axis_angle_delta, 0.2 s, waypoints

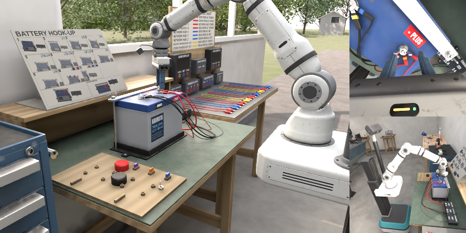R 662 -34 239, 1 0 -100, 76 -65 1, 44. Base. Camera -48 1008 487, 50 -82 -30, -85 -52 1

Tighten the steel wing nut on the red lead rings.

position: 2.0 1.6 0.0; rotation: 0.69 0.23 0.69 0.4; gripper: 4.5
base: 0.0 0.0 0.0
